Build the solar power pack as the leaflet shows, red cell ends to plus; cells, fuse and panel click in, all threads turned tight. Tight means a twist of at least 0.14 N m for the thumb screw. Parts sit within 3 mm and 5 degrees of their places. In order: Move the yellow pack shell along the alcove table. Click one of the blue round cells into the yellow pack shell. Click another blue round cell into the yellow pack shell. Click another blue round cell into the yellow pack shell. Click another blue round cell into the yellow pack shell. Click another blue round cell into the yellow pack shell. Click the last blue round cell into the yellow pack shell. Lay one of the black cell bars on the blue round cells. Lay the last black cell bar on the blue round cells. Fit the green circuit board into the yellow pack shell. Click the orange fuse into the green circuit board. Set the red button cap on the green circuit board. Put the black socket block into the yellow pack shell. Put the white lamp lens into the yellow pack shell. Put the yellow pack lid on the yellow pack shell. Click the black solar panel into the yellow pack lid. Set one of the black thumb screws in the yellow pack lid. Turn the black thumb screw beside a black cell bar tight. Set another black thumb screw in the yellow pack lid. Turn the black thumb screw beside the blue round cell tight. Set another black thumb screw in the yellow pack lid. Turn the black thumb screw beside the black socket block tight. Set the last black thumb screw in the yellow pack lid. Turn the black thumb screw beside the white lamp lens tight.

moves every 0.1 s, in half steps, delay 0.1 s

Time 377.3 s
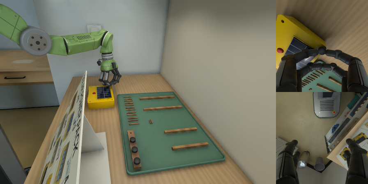C528 R385540270500600500569500572126t518426647i518574647m482574647r482426647e320506299 L467592445511599489571500571014t518515631i518484631m482494626r482507626e405525398

L480502497498612500500
L480502501498614500500
L480502505500612500500
L482502507500612500500
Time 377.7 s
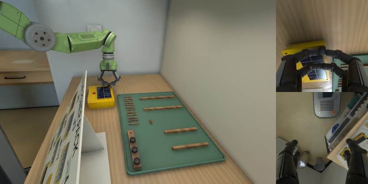C528 R385540270500600500569500572126t518426647i518574647m482574647r482426647e320506299 L463592444499599484600500496014t518515631i518484631m482494626r482507626e408521401

L484502511500612500500
L485502513500612500500
L487502515500604502500
L491502514500590502500
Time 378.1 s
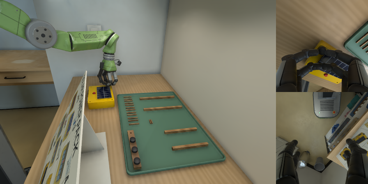C528 R385540270500600500569500572126t518426647i518574647m482574647r482426647e320506299 L459592445489599490565500424014t518515631i518485630m482494626r482507626e410519401

L494502512500570502500
L496502510500550500500
L496502506500530500500
hold
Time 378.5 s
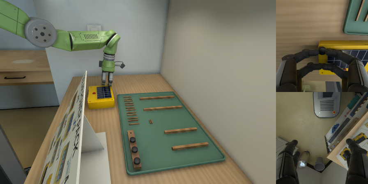C528 R385540270500600500569500572126t518426647i518574647m482574647r482426647e320506299 L458592448485599497517500401014t518515631i518485630m482494626r482507626e410518400

L498502502500502502500
hold
hold
Lt500496498i500507497m500501500r500499500
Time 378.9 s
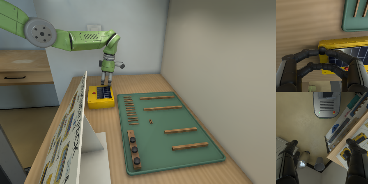C528 R385540270500600500569500572126t518426647i518574647m482574647r482426647e320506299 L458592448485599498511500401015t518516631i518485630m482493627r482507627e411518400

Lt500501500i500501500m500501500r500499500
Li500499500m500499500r500501500
Lt500502500i500498500m500498500r500502500
Lt500502500i500497500m500497500r500503500
Lt500503500i500496500m500497500r500503500
L498500500500500500500t500506500i500493500m500490502r500510502
Li500496500m500489503r500510503
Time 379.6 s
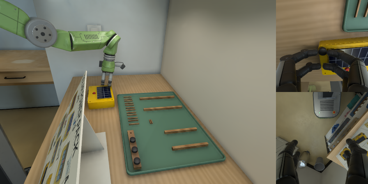C528 R386540270500600500569500572126t518426647i518574647m482574647r482426647e320506299 L458593448484599498511500401022t518519631i518482630m482490627r482510627e411518400

Lt500502500r500509503
Lt500499500m500494502r500505502
Lr500503501
hold
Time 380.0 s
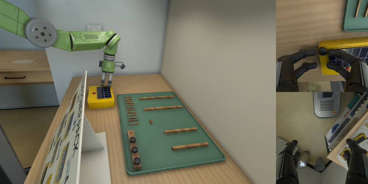C528 R385540270500600500569500572126t518426647i518574647m482574647r482426647e320506299 L458593448484599498511500401028t518522630i518478630m482480630r482520630e411518400

L498498496500474500500
L500498488500428500500
L505498486500396500500
L509498486500386500500
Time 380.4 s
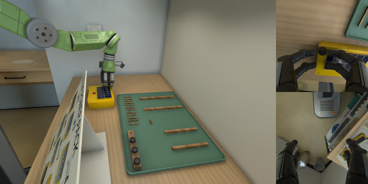C528 R385540270500600500569500572126t518426647i518574647m482574647r482426647e320506299 L459593447486599493543500410027t518522630i518478630m482479630r482521630e411518400

L510498488500384500500
L512498491500384500500
L512498493500384500500
L514498497500384500500
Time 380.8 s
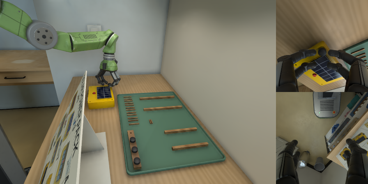C528 R385540270500600500569500572126t518426647i518574647m482574647r482426647e320506299 L462593444495599485596500473027t518522630i518478630m482479630r482521630e410520401

L514498501500384500500
L514498505500382500500
L512500506500384500500
L512498510500384500500
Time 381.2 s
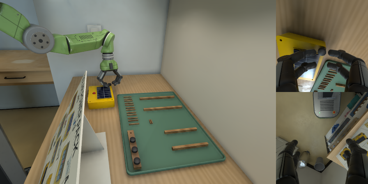C528 R385540270500600500569500572126t518426647i518574647m482574647r482426647e320506299 L465593445506599486589501545027t518522630i518478630m482479630r482521630e407523399

L509498512500384500500
L505498514502384500500
L501500516502384500500
L497500516500384500500
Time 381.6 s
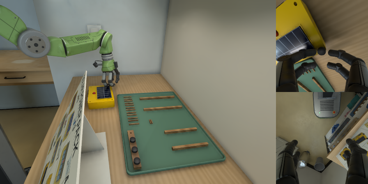C528 R385540270500600500569500572126t518426647i518574647m482574647r482426647e320506299 L468593448515599498514500599027t518522630i518478630m482479630r482521630e404526396

L493498516500384500500
L491498516500384500500
L487498513502384500500
L486498511502382500500
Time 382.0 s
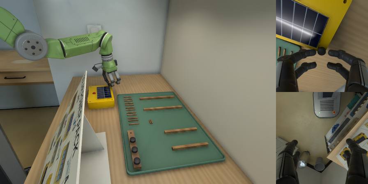C528 R385540270500600500569500572126t518426647i518574647m482574647r482426647e320506299 L467593452512599508443500582027t518522630i518478630m482479630r482521630e403528394

L484498507500382500500
L482498505500384500500
L482498499500384500500
L482498497500384500500
